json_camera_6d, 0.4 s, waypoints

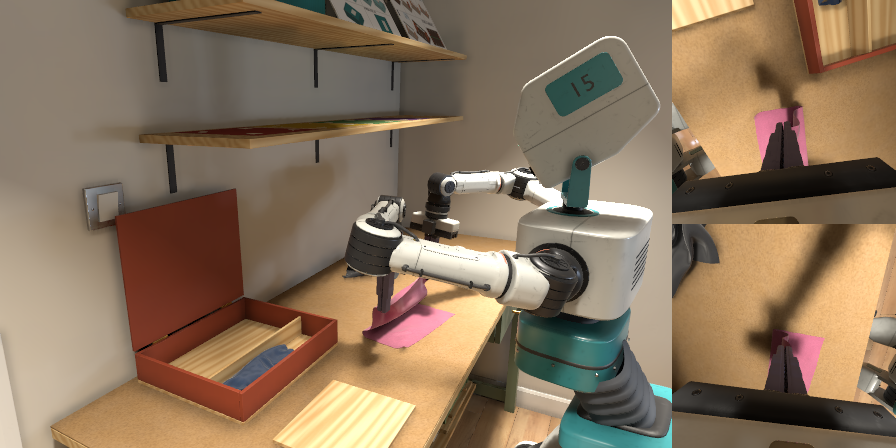R 262 139 1406, -13 96 24, 79 24 -57, 2. L 120 205 1208, -2 93 37, -78 -24 57, 2. Base. Camera 596, -1 -97 -25
{"right": {"position": [0.262, 0.139, 1.406], "rotation": [0.606, -0.115, 0.787, 0.785, 0.244, -0.569], "gripper": 0.002}, "left": {"position": [0.120, 0.205, 1.208], "rotation": [-0.620, 0.283, -0.732, -0.785, -0.244, 0.570], "gripper": 0.002}, "base": [0.000, 0.000, 0.000]}

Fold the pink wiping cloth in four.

{"right": {"position": [0.242, 0.130, 1.420], "rotation": [0.606, -0.115, 0.787, 0.785, 0.248, -0.568], "gripper": 0.003}, "left": {"position": [0.100, 0.192, 1.220], "rotation": [-0.598, 0.272, -0.754, -0.801, -0.238, 0.550], "gripper": 0.003}, "base": [0.000, 0.000, 0.000]}
